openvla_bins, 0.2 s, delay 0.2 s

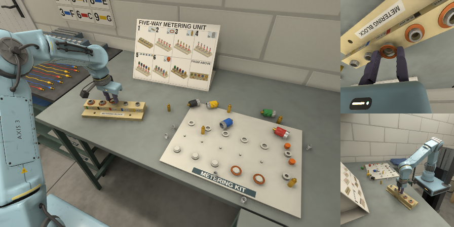R -269 -68 843, 6 70 71, -91 -26 33, 33. Base. Camera 599, -5 -71 -70

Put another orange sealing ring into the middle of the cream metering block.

129 131 131 123 127 130 108 128 128 128
